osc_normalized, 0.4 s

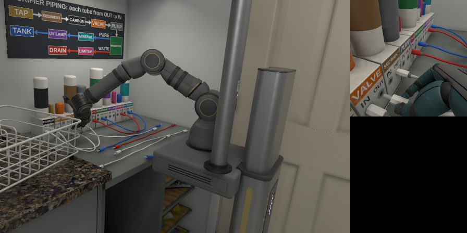R 617 154 53, 65 13 -75, 4 -99 -14, 3, tips 13 28 105, 13 49 106, 6 38 52. Base. Camera -332 924 447, 49 -84 -26, -85 -52 9

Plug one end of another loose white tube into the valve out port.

[0.043, -0.001, -0.001, 0.008, 0.021, -0.098, 1.00, 0.000, 0.000, 0.000, 0.000, 0.000, 0.000, 0.000, 0.000, 0.000, 0.000, 0.000, 0.000]
